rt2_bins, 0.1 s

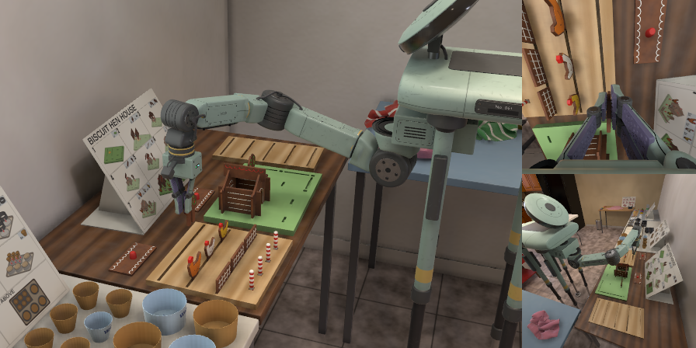R 703 325 120, 0 0 -100, 100 -7 0, 6. Base. Camera 57 1610 926, 29 -85 -45, -95 -33 1

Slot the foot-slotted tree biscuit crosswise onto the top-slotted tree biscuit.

0 134 116 131 128 128 114 238 128 128 128
